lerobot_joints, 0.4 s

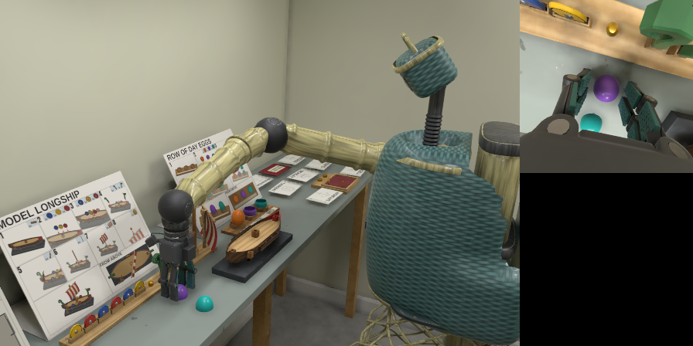R joints 104 -18 78 71 108 79 -87, 603 447 27, 0 0 -100, -12 -99 0, 58. Torso joints 481. Base. Camera -34 1442 756, 36 -87 -33, -92 -39 2
{"j1.pos": 104.1, "j2.pos": -18.5, "j3.pos": 77.8, "j4.pos": 71.3, "j5.pos": 108.4, "j6.pos": 79.0, "j7.pos": -86.6, "grip.pos": 51, "t1.pos": 480.8, "forward.pos": 0.0, "left.pos": 0.0, "turn_left.pos": 0.0}

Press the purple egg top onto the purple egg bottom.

{"j1.pos": 103.7, "j2.pos": -18.5, "j3.pos": 77.5, "j4.pos": 71.3, "j5.pos": 108.1, "j6.pos": 78.6, "j7.pos": -86.5, "grip.pos": 51, "t1.pos": 480.8, "forward.pos": 0.1, "left.pos": 0.0, "turn_left.pos": 0.0}
